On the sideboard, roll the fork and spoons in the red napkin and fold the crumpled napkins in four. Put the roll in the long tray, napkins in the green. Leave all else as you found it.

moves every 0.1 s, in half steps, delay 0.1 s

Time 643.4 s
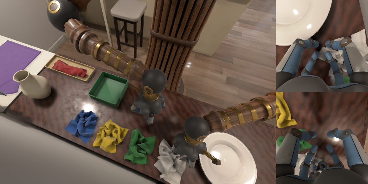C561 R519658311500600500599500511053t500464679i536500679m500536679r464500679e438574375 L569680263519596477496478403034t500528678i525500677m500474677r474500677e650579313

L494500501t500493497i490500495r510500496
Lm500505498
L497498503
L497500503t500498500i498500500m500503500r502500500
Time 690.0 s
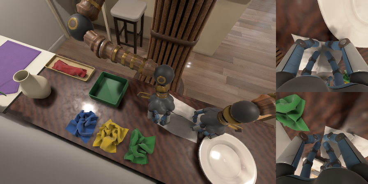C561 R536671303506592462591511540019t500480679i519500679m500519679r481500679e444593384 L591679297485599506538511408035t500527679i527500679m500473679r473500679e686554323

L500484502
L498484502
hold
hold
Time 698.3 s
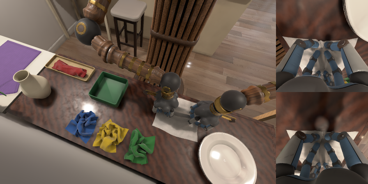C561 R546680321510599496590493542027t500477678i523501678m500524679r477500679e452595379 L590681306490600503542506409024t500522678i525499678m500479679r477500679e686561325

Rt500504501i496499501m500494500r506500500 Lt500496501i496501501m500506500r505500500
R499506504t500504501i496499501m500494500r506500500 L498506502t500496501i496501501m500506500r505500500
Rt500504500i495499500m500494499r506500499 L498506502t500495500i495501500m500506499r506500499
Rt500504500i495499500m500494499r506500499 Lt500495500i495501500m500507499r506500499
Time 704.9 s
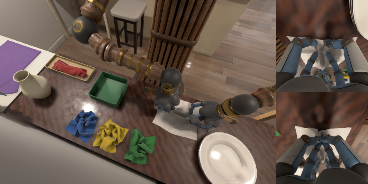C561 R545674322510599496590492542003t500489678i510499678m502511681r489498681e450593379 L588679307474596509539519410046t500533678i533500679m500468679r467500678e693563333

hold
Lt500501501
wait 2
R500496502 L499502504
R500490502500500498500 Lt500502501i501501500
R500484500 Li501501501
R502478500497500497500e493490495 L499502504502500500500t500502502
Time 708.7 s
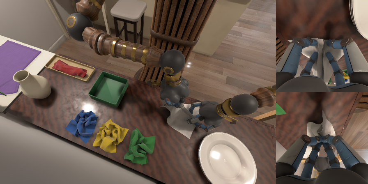C561 R554650319528595490588479543003t500489678i510499678m502511681r490499681e445590380 L588679307474596509540519410046t500533679i533500679m500468679r467500678e693563333

L495496505499500496500
L490498509495500489500i500500499
L484500510494500481500
L484502510493500479500
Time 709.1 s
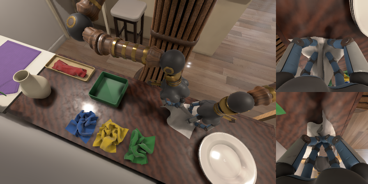C561 R554650319528595490588479543003t500489678i510499678m502511681r490499681e445590380 L587679308481598507541514410049t500536681i533500679m500468679r467500678e691563331

L487500507494500483500t500498499
L491500506495500489500t500497498
L495498505496500493500
Lt500498499
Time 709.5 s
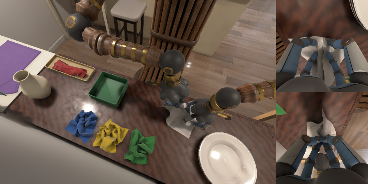C561 R554650319528595490588479543003t500489678i510499678m502511681r490499681e445590380 L585680308492600503542506409047t500534679i533500678m500468679r467500678e683563324

hold
L498500502
hold
hold
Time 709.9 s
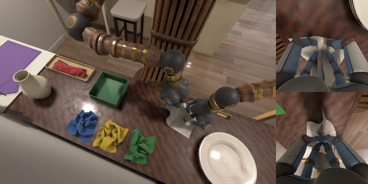C561 R554650319528595490588479543003t500489678i510499678m502511681r490499681e445590380 L585680308492600502542505409046t500533679i533500678m500468679r467500678e682563323

hold
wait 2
L497500505499500494500m500501500
L495500505498500490500t500496498i495500498m500505498r505500498
L493502504496500493500t500498500i499500500m500501500r501500500
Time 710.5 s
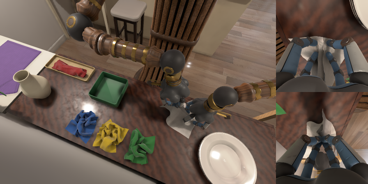C561 R554650319528595489588479543003t500489678i510499678m502511681r490499681e445590380 L585680309494600502542504409046t500533679i533500678m500468679r467500678e681563322

Lt500496501i497500501m500503501r503500501
L497502505i498500501m500502501r502500501
L497502505t500496500i496500500m500504500r504500500
Lt500494500i495500500m500505500r505500500
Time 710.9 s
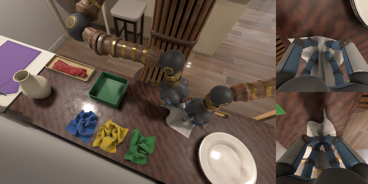C561 R554650319528595490588479543003t500489678i510499678m502511681r490499681e445590380 L584681309497600501542502409038t500528679i530500679m500471679r471500679e679564321

L495498503m500505500r505500500
L495500503t500495500i496500500m500505500r505500500
L495500505t500494500i495500500m500505500r505500500
L497500505i495500500m500505500r505500500
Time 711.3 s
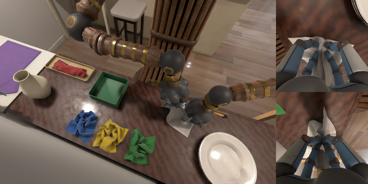C561 R554650319528595490588479543003t500489678i510499678m502511681r490499681e445590380 L583681309497600500542502409026t500522679i525500679m500477679r476500679e678564321

L497500505t500495500i495500500m500505500r505500500
L497500503i495500500m500505500r506500500
L495500503i494500500
Lt500497499i497501499m500503499r503500499
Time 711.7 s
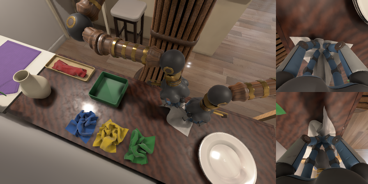C561 R554650319528595489588479543003t500489678i510499678m502511681r490499681e445590380 L583681309497600500542502409016t500517680i521499680m500482680r481500680e678565320

Lt500493497i492501496m500508496r508500496
Lt500490495i488501493m500513493r512499493
Lt500490495i487501493m499513493r512499493
hold
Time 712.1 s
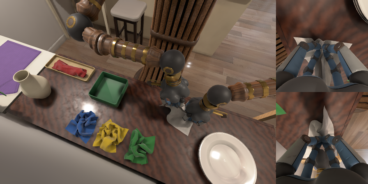C561 R554650319528595490588479543003t500489678i510499678m502511681r490499681e445590380 L582681310497600501542502409006t500512677i515499677m501487677r487501677e677565320

L498500502t500495497
Li492501496
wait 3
R498498502 L498496502
R497498503 L500492502500500502500
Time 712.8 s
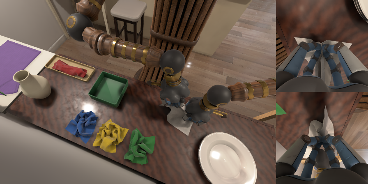C561 R554650319528595490588479543003t500489678i510499678m502511681r490499681e445590380 L582681310497600501542502409005t500512677i515499677m502487677r487501676e677565320

R495496503500500502500 L502484500
R495496505 L502476500501502504500r507499496
R493494506500502502500 L504468499501502506500
R489494505 L503462497503502505500
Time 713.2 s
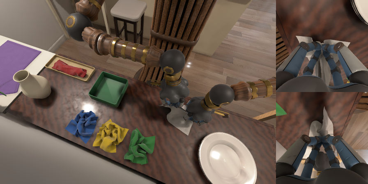C561 R553650319527596490588480543003t500489678i510499678m502511681r490499681e445589380 L583678309495600501541503409005t500512677i515499677m502487677r488501676e679563321

R487492505500502502500 L503462497503502503500
R485494507503502503500 L503464497501502504500
R485492507503502503500 L502462498501502506500
R483492506501502504500e491486496 L502462498503502505500
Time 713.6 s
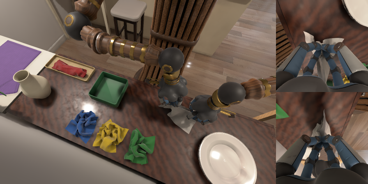C561 R550648320525596490589481541003t500488678i510499678m502511681r490499681e444589380 L584670308492600503540506408005t500512677i515499677m502488677r488501676e684557322

R483492506 L499464496503500505500
R481492506 L495462497501500506500e508478500
R481492506 L494462499501500506500e503476497
R480492504 L492464500503500503500e506482499
